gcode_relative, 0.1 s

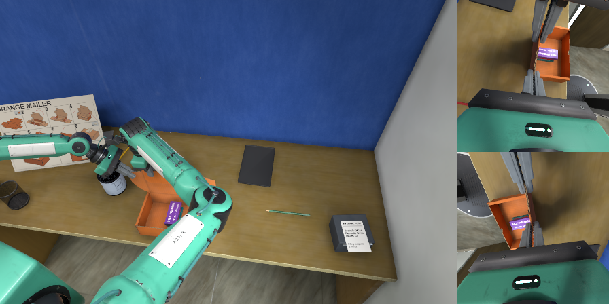R 599 67 206, 0 -2 -100, 96 27 -1, 4. L 578 143 179, 18 -68 -71, -96 -27 1, 2. Base. Camera 107 -496 1094, 58 29 -76, 41 -91 -4

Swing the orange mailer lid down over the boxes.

T1 G91 G1 X2.1 Y0.8 Z0.7 A0.1 B-0.2 C0.0 S16.5
T2 G91 G1 X0.0 Y0.0 Z0.0 A0.0 B0.0 C0.0 S0.1
